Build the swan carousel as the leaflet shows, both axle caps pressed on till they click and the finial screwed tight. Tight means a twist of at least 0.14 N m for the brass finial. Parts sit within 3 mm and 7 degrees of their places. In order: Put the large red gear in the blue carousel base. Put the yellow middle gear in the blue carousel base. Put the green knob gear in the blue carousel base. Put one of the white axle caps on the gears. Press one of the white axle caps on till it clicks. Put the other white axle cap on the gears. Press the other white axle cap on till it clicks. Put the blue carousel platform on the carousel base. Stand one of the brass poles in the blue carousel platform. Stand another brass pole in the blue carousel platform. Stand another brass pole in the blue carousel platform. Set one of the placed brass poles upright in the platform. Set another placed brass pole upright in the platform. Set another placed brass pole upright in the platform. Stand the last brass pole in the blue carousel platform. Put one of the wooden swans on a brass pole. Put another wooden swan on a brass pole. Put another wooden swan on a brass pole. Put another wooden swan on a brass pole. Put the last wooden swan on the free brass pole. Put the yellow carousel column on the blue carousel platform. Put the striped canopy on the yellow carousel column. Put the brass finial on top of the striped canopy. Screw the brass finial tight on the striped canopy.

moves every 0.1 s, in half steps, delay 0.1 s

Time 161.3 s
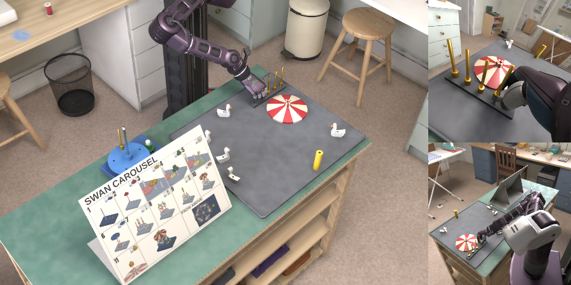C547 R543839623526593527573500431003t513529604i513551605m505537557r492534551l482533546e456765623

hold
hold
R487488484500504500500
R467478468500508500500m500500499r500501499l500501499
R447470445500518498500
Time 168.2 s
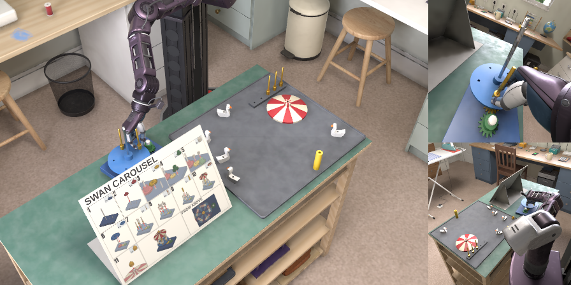C547 R436830548523593472420501440003t513529605i513551605m506537554r492535548l482535544e438762637

hold
hold
R504494501
R504486501
R502484502
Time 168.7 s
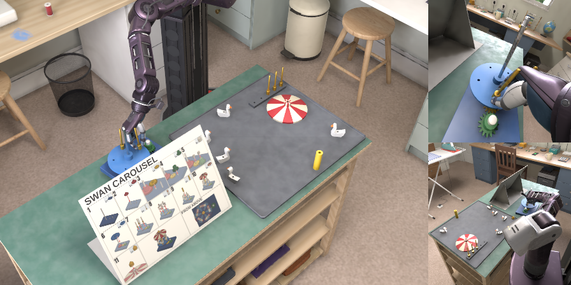C547 R436829548523593472420501440003t513529605i513551605m506537554r492535548l482535544e438762637

R502486502
hold
R502496502
hold
hold
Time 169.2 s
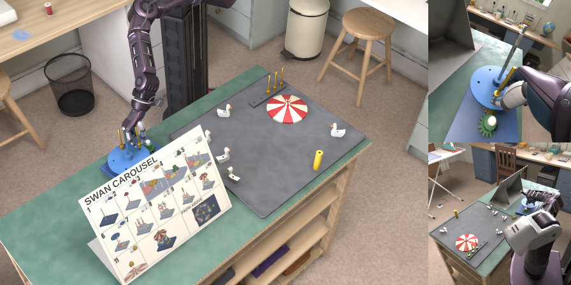C547 R436827548523593472420502440003t513529605i513551605m506537554r492535548l482535544e438761637

R503498504498500509500
R503500506495500515500
R503502506494500513500
R503506504
R502508502
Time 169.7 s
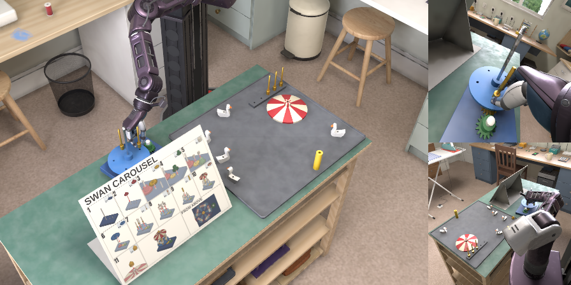C547 R436828548516594469420494440003t513529605i513551605m506537554r492535548l482535544e438760637

R502508502
R502506502
hold
hold
hold
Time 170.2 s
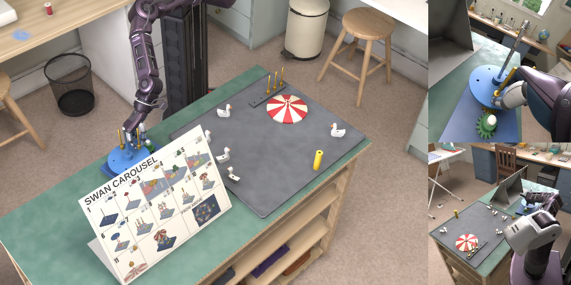C547 R436829548516594469420494440003t513529605i513551605m506537554r492535548l482535544e438761637

R501502504500498500500
R501506504500494500500
hold
hold
hold
Rt500503499i500496499
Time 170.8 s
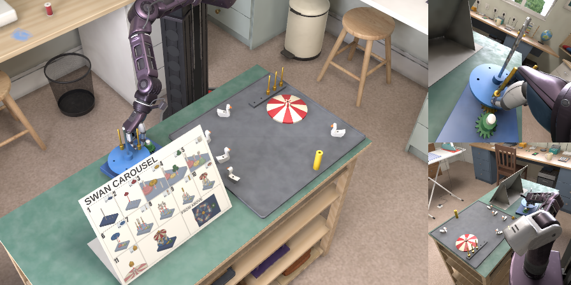C547 R436830548517594470422494438003t513529605i513551605m506537554r492535548l482535544e438761637

R502496502t501500500i500499500
Rt500498500i500502500
Rt500496500i500504500
Rt500491500i500509500m500500502r500500501l500500501
Rm500501503
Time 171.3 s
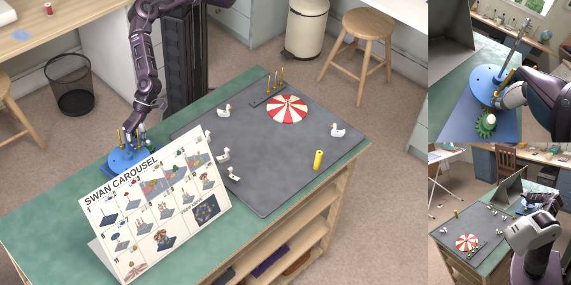C547 R436830548517594470422494438006t513526605i513553605m506537554r492535548l482535544e438761637

Rt500495500i500504500m500500503r500499505l500499504
Rm500500505r500500504
Rr500500503l500499502
R501494504m500499504r500500502l500500501e496506503
R499484506l500500501
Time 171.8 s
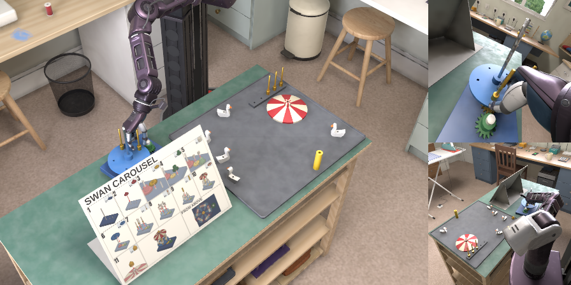C547 R435830548517594470422494438017t513519605i513560605m506537560r492535552l482533547e438761637

R499470515
R499454527502498500500r500499502l501499502
R507452548502492500500
R524468573500480498500l500500501e455470564
R544486589500470498500l500500501e453478572
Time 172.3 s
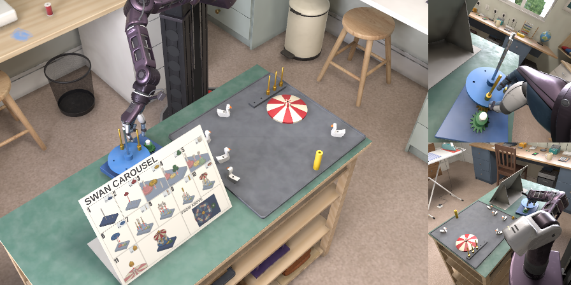C547 R435822553517594471423495437016t513519605i513560605m506536562r492534555l482533549e433756643

R561500594500464498500e459482571
R569506585502460498500e470490557
R573508576502458498500
R572508568502458498500
R573508563502458498500
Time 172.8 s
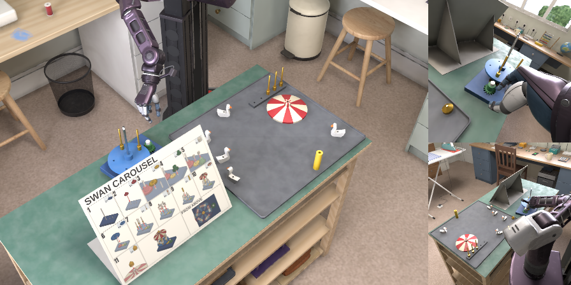C547 R449821574526594477444495417016t513519605i513560605m506536562r492534555l482533550e424752659

R572508558502458498500
R571508552502458498500
R570506548502458500500
R572504545502458500500
R573504543502460498500
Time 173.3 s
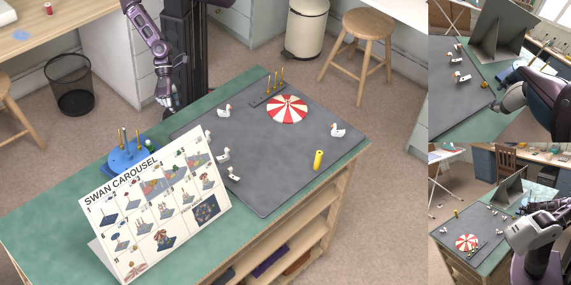C547 R466823588533594488477496403016t513519605i513560605m506536562r492534555l482533550e422750664

R573504543502460498500
R573504539502458498500
R572502537502458500500
R574502537502460500500
R574504537502460500500
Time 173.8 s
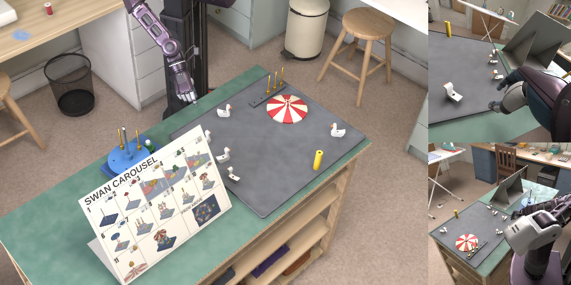C547 R483824599536593501512497401016t513519605i513560605m506536562r492534555l482533550e425747660

R576504534502460500500
R577502532502460500500
R582502533502460500500
R582502533502458498500
R584502533502458498500
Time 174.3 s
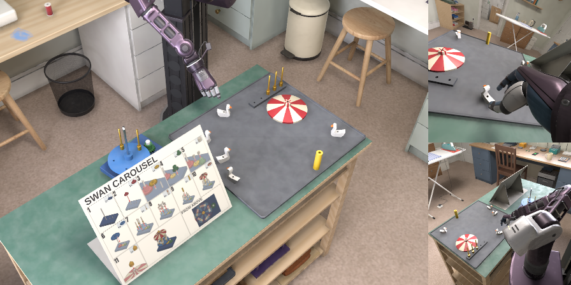C547 R502825607533593515545498411016t513519605i513560605m506536562r492534555l482533550e432743649

R588502532502460500500
R592504533502460500500
R596506533500460500500
R598506532500462500500
R600508532502464500500
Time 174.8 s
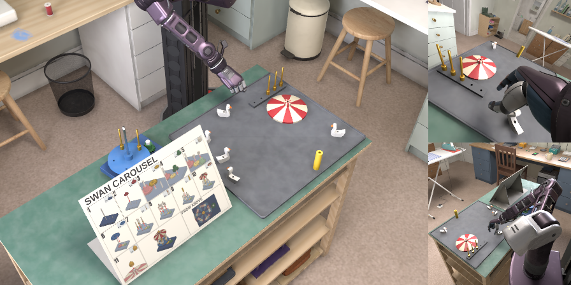C547 R524826616526593526573499432016t513519605i513560605m506536562r492534555l482533550e447742634

R593510531502470500500
R585514529500476500500
R568520526500484500500
R545528522
R525526516
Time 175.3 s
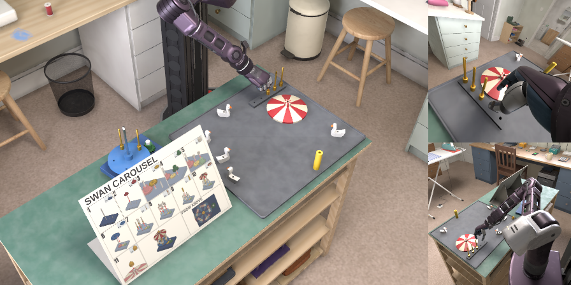C547 R545829623518593533588500452016t513519605i513560605m506536562r492534555l482533550e466746622

R512514510
hold
hold
hold
hold
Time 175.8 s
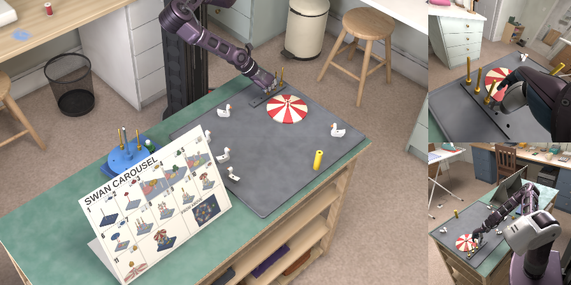C547 R548833625518593533588500452016t513519605i513560605m506536562r492534555l482533550e467752620

hold
R498500500
R498502500
hold
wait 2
R502518510t500504499i500497499
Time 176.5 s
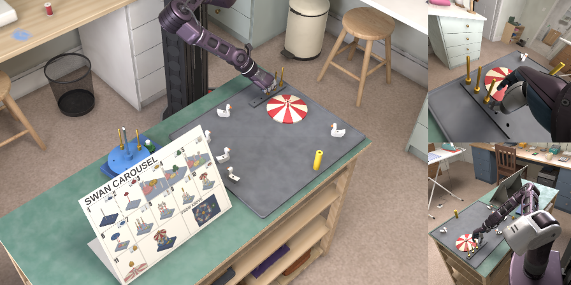C547 R548833625518593533588500452016t513519605i513560605m506536562r492534555l482533550e466752620

R505538517t500509498i500493498m500500498r500500498l500500498
R510542519t500503500i500498500m500501500r499500500l500500499
R509534515t500505499i500496499m500500499r500500499
R506522511t500497501i500502501m500500502r500500501l500500501
R503514507t500502500i500498500m500500501
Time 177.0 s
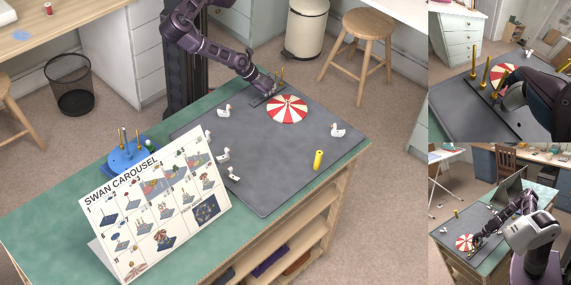C547 R549841628518593533588500452008t513525604i513555604m506536561r492534555l482533549e466762619

R503506504t500497501i500503501
R500502502i500501500
hold
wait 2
Rt500506500i500497501
hold
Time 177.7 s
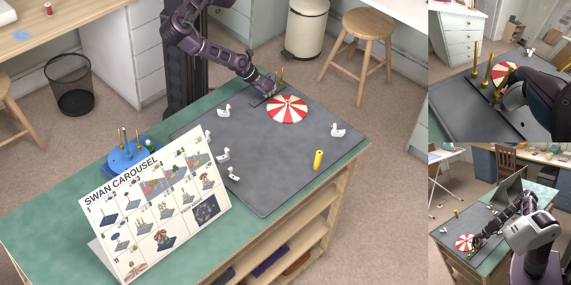C547 R549842629518593533588500452012t513522605i513557605m506536562r492534555l482533550e467764619

Rt500506500i500496500
Rt499505500i500493500
Rt499505500
Rt500502499i500498499
Rt501506498i501494498m500500499r500500499l500500499
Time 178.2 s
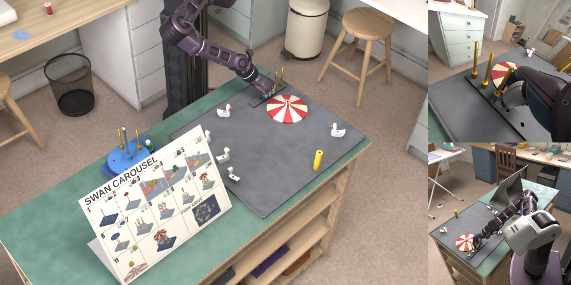C547 R549842629518593533588500452003t512528605i513552606m506536562r492534555l482533550e467764619

Rt501509497i501492497m500500497r500500497l501500498
R500496502
R500490502t501509497m500500497l501500498
R502482502i502492497m500500497r500500498l500500498
R502474502r500500498
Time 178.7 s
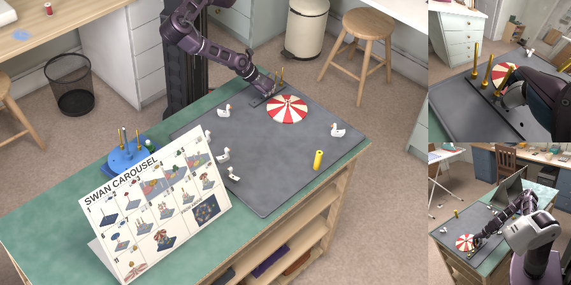C547 R549841629518593533588500452002t513529605i513551606m506537559r492534553l483533548e466763619

R500474502
Rm500500497r500500498l500501498
hold
hold
R508480499
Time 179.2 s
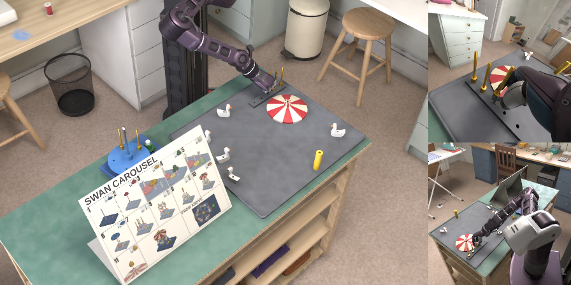C547 R549837629518593533588500452002t513530604i514552605m506537555r492534550l482534545e466760619

R518458497t501508498m500501499r500501499l500501499
R529432490
R539416489
R541404488
R533398492i500492498r499501499
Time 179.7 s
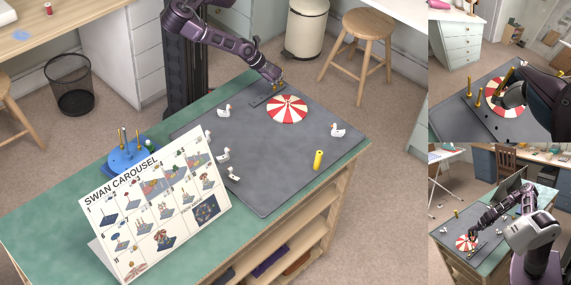C547 R556823626518593533588500452003t513529605i514551605m506538554r492534549l482535544e468752620

R512398500e501416528
R487404509
R459424518
R443446523
R459472518
